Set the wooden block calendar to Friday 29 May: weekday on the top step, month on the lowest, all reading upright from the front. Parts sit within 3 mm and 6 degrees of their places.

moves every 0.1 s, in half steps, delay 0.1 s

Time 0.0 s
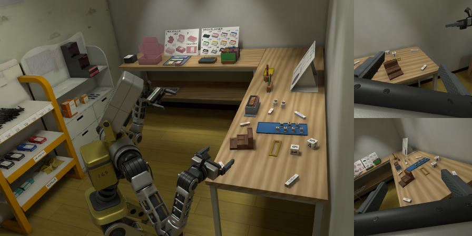C528 R516684501564510576574518435110e454745459 L463677633577507437438533428110e396739649

hold
R500496500 L500496500
R500484500e500484500 L500484500e500484500
R500470500e499470501 L500470500e499470499
R500458500e500458500 L500458500e500458500
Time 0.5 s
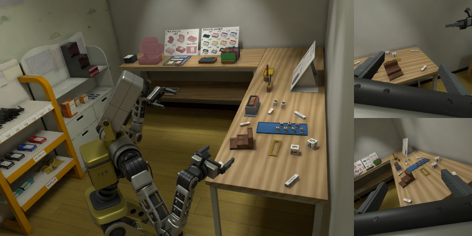C528 R516680501564510576574518435110e454742459 L463673633577507437438533428110e396735649

R500448500e506452495 L500450500e503452506
R500448500e506452495 L500448500e503452506
R500456500e501458499 L500456500e501456501
R500462500e499460501 L500462500e499460499
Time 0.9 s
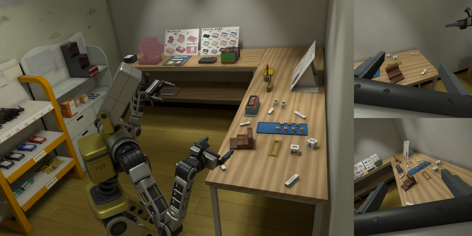C528 R516669501564510576574518435110e455731458 L463663633577507437438533428110e396725650

R500460500e499460501 L500460500e500460500
R500458500e500458500 L500456500e501458501
R500458500e500460500 L500458500e500458500
R500462500e499460501 L500462500e499460499
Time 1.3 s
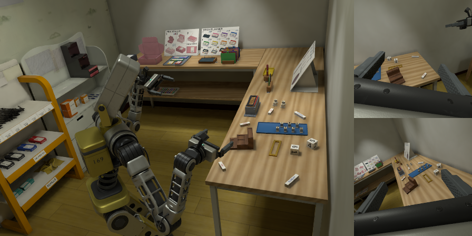C528 R516660501564510576574518435110e455722458 L463654633577507437438533428110e396716650

R500462500e497462503 L500462500e499462499
R500468500e493466507 L500468500e497466494
R500482500e493480507 L500482500e496480493
hold
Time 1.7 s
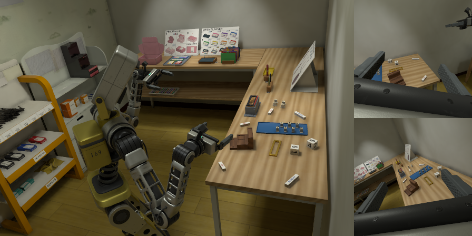C528 R516654501564510576574518435110e454716460 L463647633577507437438533428110e396709649

hold
hold
hold
hold
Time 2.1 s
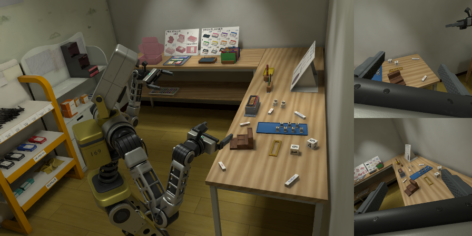C528 R516654501564510576574518435110e454716459 L463647633577507437438533428110e396709649

B500500503
B500500512
B500500525
R500500503 L499500501 B500500537
B500500548
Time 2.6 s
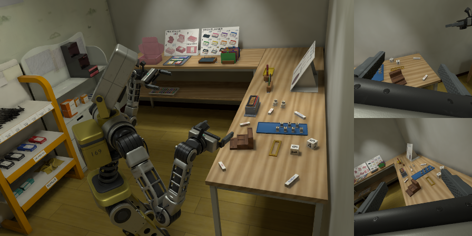C528 R518654507560510579577518439110e460716464 L458647636580507441442533425110e388709649

L499500501 B500500558
L499500501 B500500566
R500498503 B500500572
B500500575
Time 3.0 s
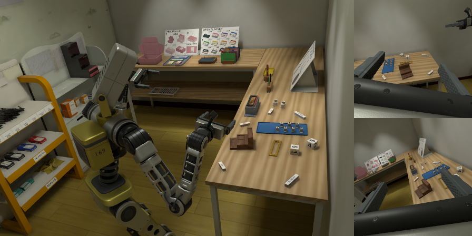C528 R522654531545510589587518454110e473716479 L439647648590507456457533416110e368709647

B500500575
B500500573
B500500570
B500500564
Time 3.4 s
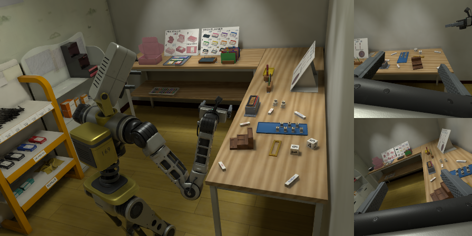C528 R522654558526510596594518472110e483716494 L418647655597507475474533409110e350709642

B500500555
R500500497 B500500545
B500500534
B500500521
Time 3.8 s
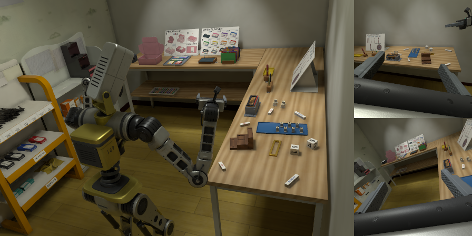C528 R517654582508510599598518490110e491716514 L396647659600507493492533406110e332709632

R501502499 L503500500 B500500509
B504500501
R501500499 B512500499
R501500501 B522500500
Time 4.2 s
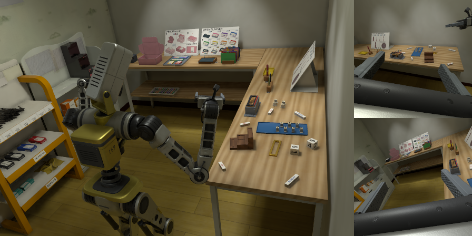C528 R516654586506510599598518493110e492716517 L394647659600507496494533406110e331709634

B531500501
B539500501
B546500501
B552500501
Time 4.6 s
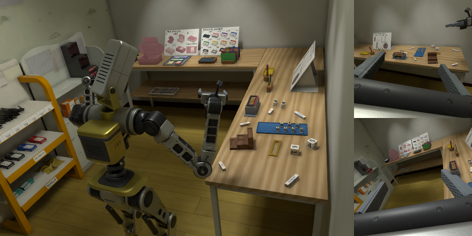C528 R522654599505510599598518493110e499716532 L400647673600507496494533406110e338709648

B557500500
B562500500
B565500501
B568500501
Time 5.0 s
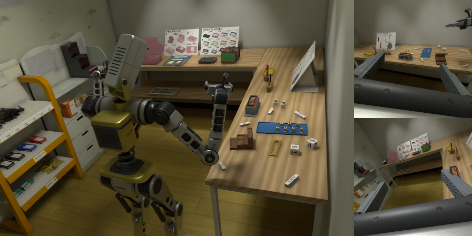C528 R533654623505510599598518493110e511716556 L411647696600507496494533406110e350709672

B569500501
B570500501
B569500501
B566500501
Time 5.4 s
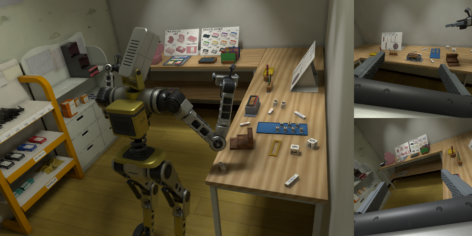C528 R546654651505510599598518493110e524716584 L424647723600507497494533406110e362709699

B563500501
B558500501
B553500500
B547500500
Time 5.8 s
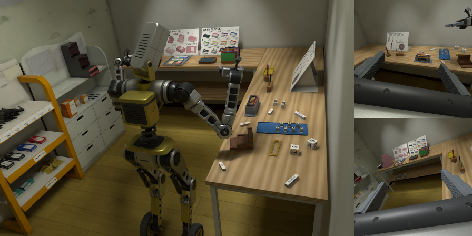C528 R558654675505510599598518494110e535716607 L435648748600507497495533406110e373709722

B540500500
B532500501
B524500501
B515500500
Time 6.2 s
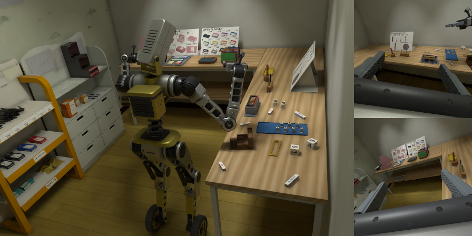C528 R564654689505510599598518494110e540716619 L442648762600507497495533406110e379709734

B507500499
B502500497
B501500493
B503500486
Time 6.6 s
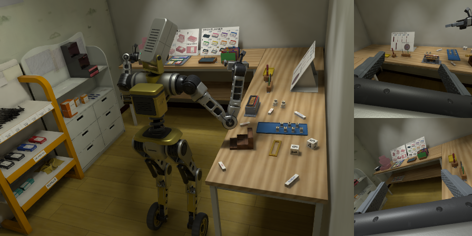C528 R566654692505510599598518493110e542716621 L444647765600507496494533406110e381709738

B506500480
R501500499 L503500500 B508500474
B510500468
B511500462
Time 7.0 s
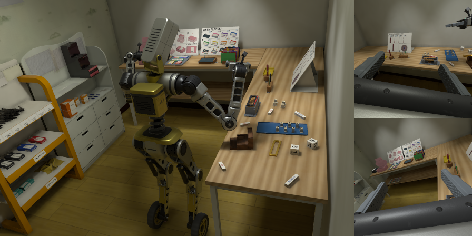C528 R570654686512510599597518487110e541716616 L453647767599507490488533406110e390709745

B512500457
B513499451
B515499446
R501502499 B516499442
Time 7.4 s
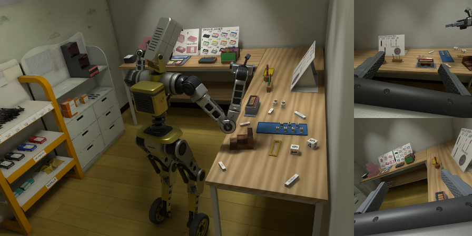C528 R577654672525510596595518473110e538716607 L472647769597507476475533409110e407709756

B517499438
L500500500 B518499434
L501500499 B519499430
R500500500 B520499427
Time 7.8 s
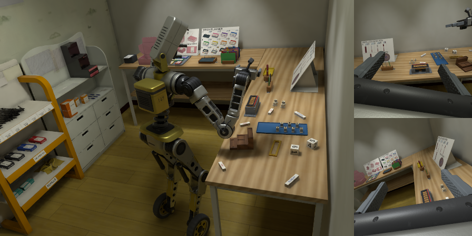C528 R582654652543510590588518455110e532716595 L498647767590507458458533415110e433709767

B521498424
B522498421
L501500499 B522498419
B523499417
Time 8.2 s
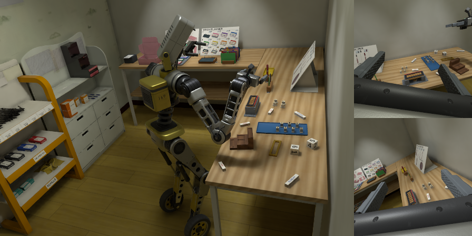C528 R584654629561510579577518439110e524716586 L526647759580507440442533426110e458709773

B523499416
B523498415
B523498415
R500500497 B523498415
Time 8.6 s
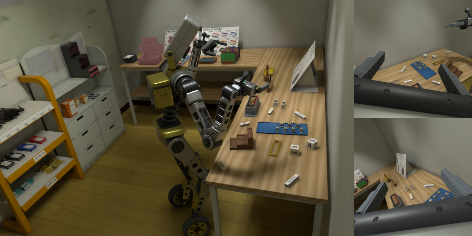C528 R579654599581510558556518419110e507716573 L560647740560507420423533445110e503709771

B523498416
B523498417
B523498418
B522499420
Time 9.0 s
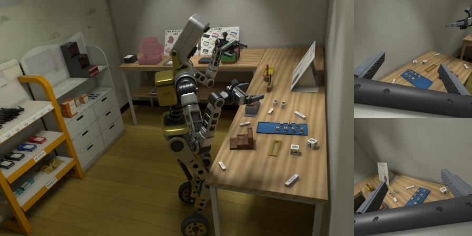C528 R567654573593510536534518408110e492716567 L584647715537507408412533467110e537709760

B521499422
B520499425
B520498428
B519499432
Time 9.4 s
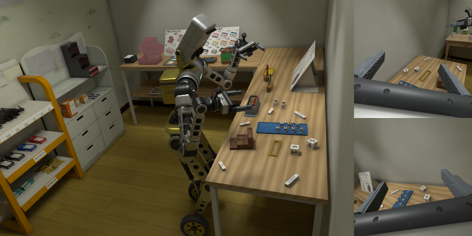C528 R551654554599510513511518402110e476716565 L601647687515507401406533488110e565709742

B518499436
B516499440
R501500501 B515499444
B514499449
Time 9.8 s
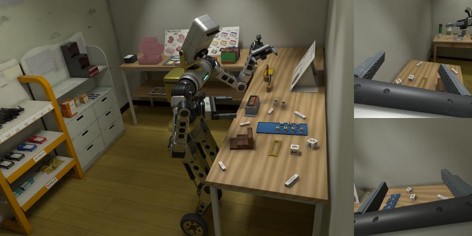C528 R537654542599510496495518402110e467716565 L608647665498507400406533504110e580709728

L500500503 B513500454
B511500460
B509500465
B508500471
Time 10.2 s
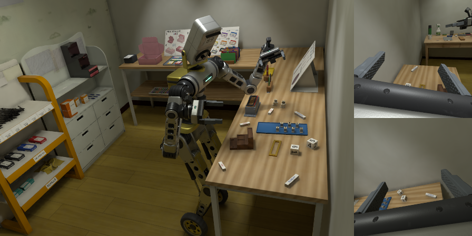C528 R522654534598510481479518404110e456716568 L612647644482507402407533519110e595709709

B507500477
R503500500 L501500501 B505500483
B503500489
B501500495
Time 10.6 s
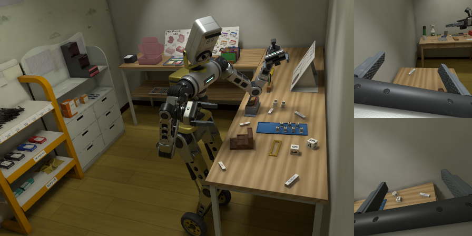C528 R517654531596510475474518405110e453716569 L613647636476507403409533524110e598709704

hold
L501500501
hold
hold
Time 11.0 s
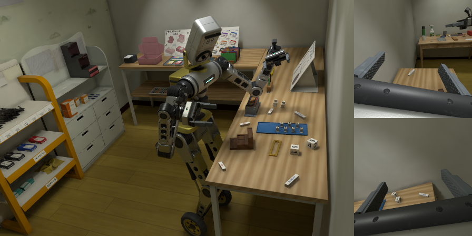C528 R516654531596510474473518405110e452716569 L613647635476507403409533525110e599709703

hold
L500500497
L498504489501504501500
L493508477500508503500
L489514464501514504500
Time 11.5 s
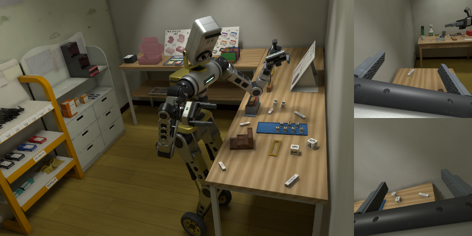C528 R516654531596510474473518405110e452716569 L612648633473507404409532528110e599709701

L486520451503518506500
L478526437504522507500e500498470
L470530425504526507500e500498465
L459538416507528507500e499496457
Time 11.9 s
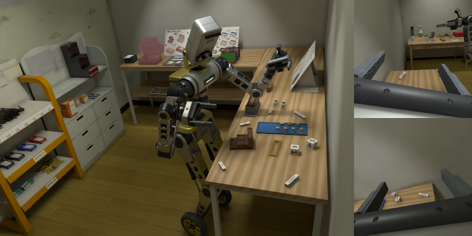C528 R516654531596510474473518405110e452716569 L607654619457508410414526544110e599709694

L448544407508530506500e497496452
L436550402508532506500e494494449
L423558400510534505500e494492446
L412566402513534502500e492490443
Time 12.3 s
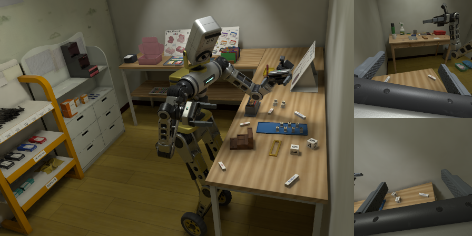C528 R516654531596510474473518405110e452716569 L594665598436511424426519565110e598707683

L403572407516534499500e489488443
L396578414517532498500e487484444
L391586423517530495500e486484445
L392590436516530491500e486484448
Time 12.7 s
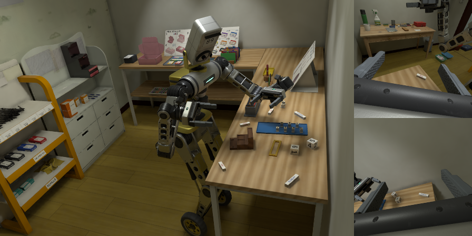C528 R516654531596510474473518405110e452716569 L571681579419520444445511583110e595704670

L398594449516528488500e484482450
L406594461516524485500e484482455
L415592474515522484500e484482461
L429588483514518485500e484484464
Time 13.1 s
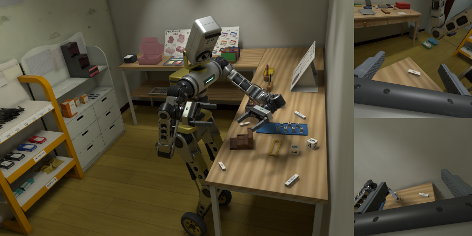C528 R516654531596510474473518405110e452716569 L550702570413534464464505593110e591700660

L444580489512516484500e485484468
L455572495509514484500e489486472
L466560498508512485500e490486480
L477548502506508489500e491490484
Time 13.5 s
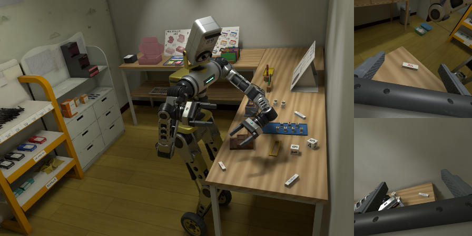C528 R516654531596510474473518405110e452716569 L540718569414546477474501597110e588697654

L487534501505506490500e493492490
L493520501e496496493
L497508500
hold
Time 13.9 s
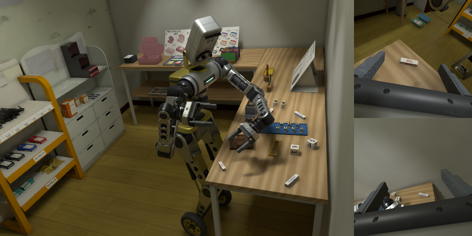C528 R516654531596510474473518405110e452716569 L538723569416550480477500597110e587696652

hold
hold
L485526498500500500480
L468554494
L461566492
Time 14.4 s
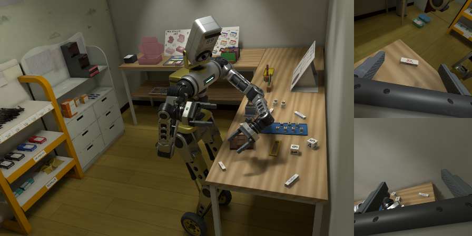C528 R516654531596510474473518405110e452716569 L535727569415550480477500597091e584698651

L462566491
L462566491500500497500
L464562492
L471552491
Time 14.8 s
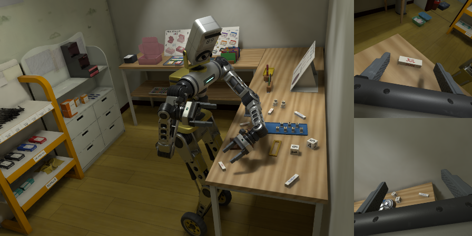C528 R516654531596510474473518405110e452716569 L527741567416550481477500597090e576702648

L479542495
L485530498
L489520497
hold
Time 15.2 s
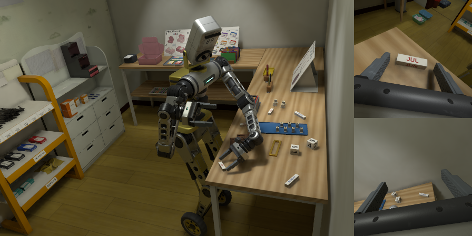C528 R516654531596510474473518405110e452716569 L522749566416550480477500597090e570703646

hold
hold
L500500500500498500460
L500500500500500500460
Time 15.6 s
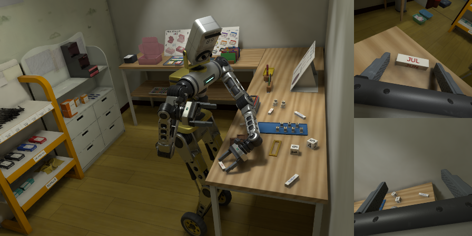C528 R516654531596510474473518405110e452716569 L522750566416551480477500597087e570704646

L501502501500500500460
L500500500500500500490
L500498500500500500490
L503486500500500500490
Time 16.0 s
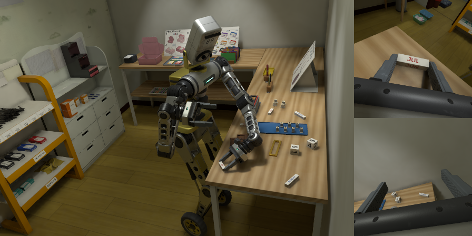C528 R516654531596510474473518405110e452716569 L522750566416551480477500597063e570704646

L506470500
L507458502
L508456503
L505470503
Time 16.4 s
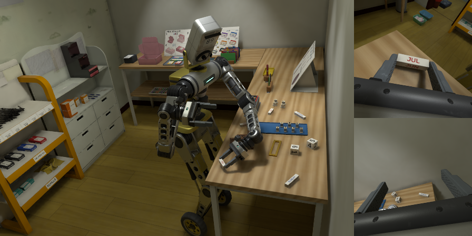C528 R516654531596510474473518405110e452716569 L523743566416551480477500597063e575702648

hold
hold
hold
L510492523517492501500
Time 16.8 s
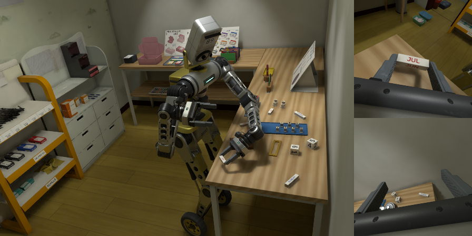C528 R516654531596510474473518405110e452716569 L524741566416551480477500597063e576702648

L520484549535482500500
L524484557554472500500
L520488552571462501500
L517490546578456500500
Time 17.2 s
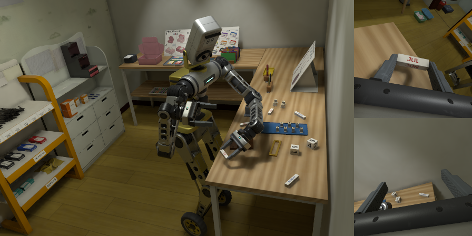C528 R516654531596510474473518405110e452716569 L528737577420557484458465583063e587702656

L519490545579452499500
L520492546580448496500
L519492548578444494500
L519494548576442491500
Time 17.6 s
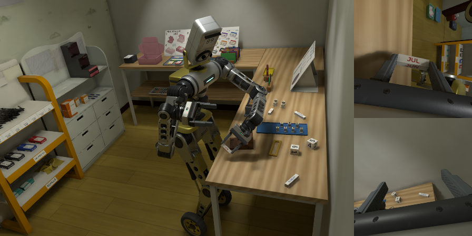C528 R516654531596510474473518405110e452716569 L532736586426566490435434538063e593697660

L520494546574442490500
L520496546571438490500
L520498546570436488500
L520500546569434487500
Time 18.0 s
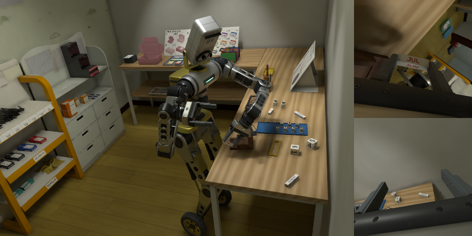C528 R516654531596510474473518405110e452716569 L537735597436577497430440461063e602689664

L522502548566432484500
L522504548562430482500
L520506549559432482500
L521514554552438483500
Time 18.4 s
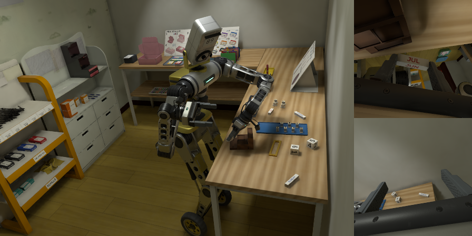C528 R516654531596510474473518405110e452716569 L541735608446584505460479411063e607682668

L524526554542448484500
L515542535525468491500
L505548514
L500534503501498499500
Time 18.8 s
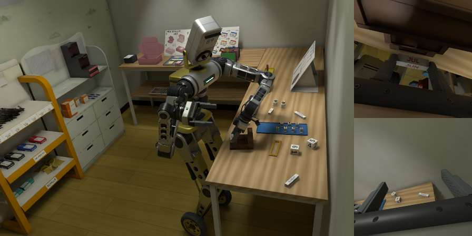C528 R516654531596510474473518405110e452716569 L544743616450586509483500401063e608683672

hold
hold
hold
L500502500
L499506501
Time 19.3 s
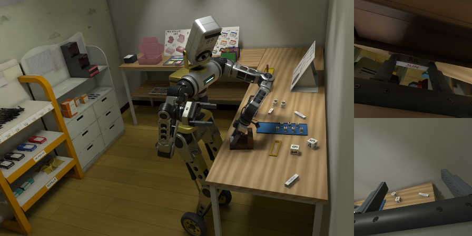C528 R516654531596510474473518405110e452716569 L544745616451587508483500401063e608684672

L499506501
L500506500
L500506500
L500508500
